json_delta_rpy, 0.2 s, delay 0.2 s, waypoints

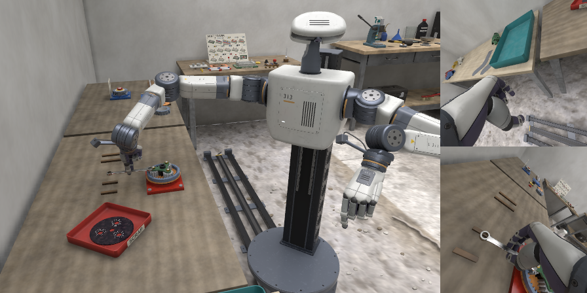R 497 -530 74, -3 -3 -100, -74 -67 4, 8, tips 15 34 124, 24 57 125, 6 57 125, -10 43 56, -22 42 51. L 497 274 163, 0 0 -100, -99 17 0, 32, tips 15 -14 124, 15 -79 126, 6 -43 74, -9 -40 66, -21 -39 60. Base. Camera 1263 345 705, -77 -47 -44, -52 86 -1

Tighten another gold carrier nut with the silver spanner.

{"right": {"position": {"x": 0.4, "y": 0.2, "z": 1.6}, "rotation": {"roll": 0.1, "pitch": 0.0, "yaw": 0.1}, "grip": 0.00, "thumb": {"thumb_x": 2.0, "thumb_y": 19.6, "thumb_z": -6.6}, "index": {"index_x": -2.0, "index_y": -8.9, "index_z": -3.2}, "middle": {"middle_x": -0.7, "middle_y": -9.1, "middle_z": -4.1}, "ring": {"ring_x": -0.1, "ring_y": 0.1, "ring_z": 0.4}, "little": {"little_x": 0.6, "little_y": 0.1, "little_z": 0.7}}, "left": {"position": {"x": -0.6, "y": 0.7, "z": 0.1}, "rotation": {"roll": -0.2, "pitch": 0.1, "yaw": 0.0}, "thumb": {"thumb_x": 0.2, "thumb_y": 0.5, "thumb_z": 0.5}, "index": {"index_x": -0.1, "index_y": -0.2, "index_z": 0.0}, "middle": {"middle_x": 0.0, "middle_y": -0.1, "middle_z": 0.0}, "ring": {"ring_x": 0.0, "ring_y": -0.1, "ring_z": -0.1}, "little": {"little_x": 0.2, "little_y": 0.0, "little_z": 0.1}}, "base": {"forward": -0.1, "left": 0.0, "turn_left": 0.0}}
